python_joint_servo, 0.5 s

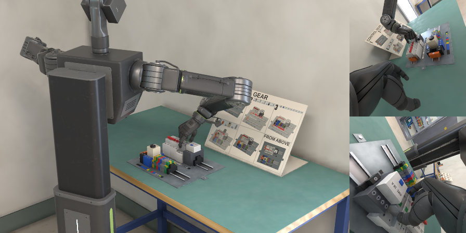R joints 69 63 -102 108 116 -66 -133, 342 -204 67, 14 32 -94, -92 40 0, 25, tips 12 13 104, 13 65 105, 5 38 53, -8 36 47, -18 35 43. L joints 95 61 -122 139 59 -35 18, 336 110 151, 0 0 -100, -35 94 0, 32, tips 13 -9 104, 13 -69 105, 5 -37 62, -8 -34 56, -18 -33 50. Torso joints 827. Base. Camera -1541 -1046 973, 85 40 -35, 42 -91 -1
right.servo_j([1.212, 1.097, -1.776, 1.880, 2.027, -1.149, -2.322])
right.gripper.move(0.025)
right.move_thumb(0.012, 0.013, 0.104)
right.move_index(0.013, 0.065, 0.105)
right.move_middle(0.005, 0.038, 0.053)
right.move_ring(-0.008, 0.036, 0.047)
right.move_little(-0.018, 0.035, 0.043)
left.servo_j([1.662, 1.071, -2.122, 2.429, 1.025, -0.611, 0.316])
left.gripper.move(0.032)
left.move_thumb(0.013, -0.009, 0.104)
left.move_index(0.013, -0.069, 0.105)
left.move_middle(0.005, -0.037, 0.062)
left.move_ring(-0.008, -0.034, 0.056)
left.move_little(-0.018, -0.033, 0.050)
torso.move(0.827)
base.move(0.000, 0.000, 0.000)

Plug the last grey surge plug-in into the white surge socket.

right.servo_j([1.223, 1.096, -1.783, 1.879, 2.035, -1.153, -2.325])
right.gripper.move(0.010)
right.move_thumb(0.014, 0.035, 0.099)
right.move_index(0.015, 0.043, 0.100)
right.move_little(-0.018, 0.035, 0.042)
left.servo_j([1.663, 1.071, -2.123, 2.427, 1.029, -0.610, 0.313])
left.move_little(-0.017, -0.033, 0.049)
